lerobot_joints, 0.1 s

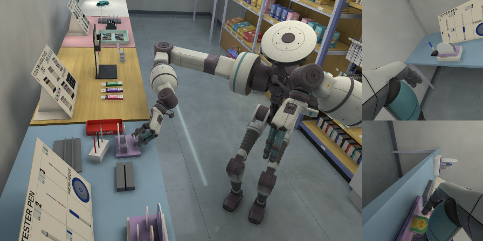R joints -21 95 48 127 26 -46 7, 722 -470 45, 57 -59 -56, 71 70 -1, 31, tips 21 23 153, 22 93 154, 9 54 92. L joints 138 45 -70 112 74 -98 62, 725 134 290, 0 0 -100, -100 0 0, 119, tips 22 14 152, 30 -130 154, 6 -130 154. Torso joints 278. Base. Camera 1601 214 887, -74 -38 -55, -50 86 8
{"right_j1.pos": -20.9, "right_j2.pos": 94.7, "right_j3.pos": 47.9, "right_j4.pos": 126.9, "right_j5.pos": 26.1, "right_j6.pos": -45.6, "right_j7.pos": 6.8, "right_grip.pos": 26, "right_thumb_x.pos": 21.3, "right_thumb_y.pos": 22.6, "right_thumb_z.pos": 153.1, "right_index_x.pos": 22.0, "right_index_y.pos": 93.2, "right_index_z.pos": 154.5, "right_middle_x.pos": 8.8, "right_middle_y.pos": 54.0, "right_middle_z.pos": 92.4, "left_j1.pos": 137.9, "left_j2.pos": 45.2, "left_j3.pos": -69.8, "left_j4.pos": 111.5, "left_j5.pos": 74.1, "left_j6.pos": -97.8, "left_j7.pos": 62.1, "left_grip.pos": 100, "left_thumb_x.pos": 21.5, "left_thumb_y.pos": 13.6, "left_thumb_z.pos": 151.9, "left_index_x.pos": 29.9, "left_index_y.pos": -129.6, "left_index_z.pos": 153.6, "left_middle_x.pos": 5.8, "left_middle_y.pos": -130.1, "left_middle_z.pos": 154.5, "t1.pos": 277.9, "forward.pos": 0.0, "left.pos": 0.0, "turn_left.pos": 0.0}

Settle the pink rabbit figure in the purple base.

{"right_j1.pos": -18.5, "right_j2.pos": 94.2, "right_j3.pos": 48.8, "right_j4.pos": 128.3, "right_j5.pos": 29.7, "right_j6.pos": -47.7, "right_j7.pos": 4.2, "right_grip.pos": 25, "right_thumb_x.pos": 21.0, "right_thumb_y.pos": 22.7, "right_thumb_z.pos": 153.1, "right_index_x.pos": 21.2, "right_index_y.pos": 93.3, "right_index_z.pos": 154.4, "right_middle_x.pos": 8.8, "right_middle_y.pos": 54.0, "right_middle_z.pos": 92.5, "left_j1.pos": 137.9, "left_j2.pos": 45.2, "left_j3.pos": -69.8, "left_j4.pos": 111.5, "left_j5.pos": 74.1, "left_j6.pos": -97.8, "left_j7.pos": 62.1, "left_grip.pos": 100, "left_thumb_x.pos": 21.5, "left_thumb_y.pos": 13.6, "left_thumb_z.pos": 151.9, "left_index_x.pos": 29.9, "left_index_y.pos": -129.6, "left_index_z.pos": 153.6, "left_middle_x.pos": 5.8, "left_middle_y.pos": -130.1, "left_middle_z.pos": 154.5, "t1.pos": 278.0, "forward.pos": 0.0, "left.pos": 0.0, "turn_left.pos": 0.0}
